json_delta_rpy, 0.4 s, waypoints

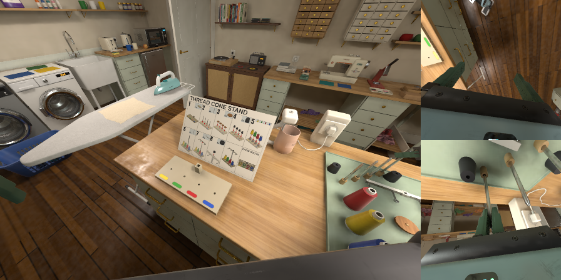R 452 -819 136, 61 -5 -79, 10 100 1, 7. L 281 395 311, 0 0 -100, -43 90 0, 110. Base. Camera 147 -9 565, 74 -7 -67, -10 -100 0

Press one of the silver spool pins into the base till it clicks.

{"right": {"position": {"x": -1.2, "y": 21.2, "z": 116.8}, "rotation": {"roll": -0.3, "pitch": 0.1, "yaw": 3.8}, "grip": 0.00}, "left": {"position": {"x": -0.2, "y": 0.2, "z": 0.1}}, "base": {"forward": 0.0, "left": 0.3, "turn_left": 0.0}}
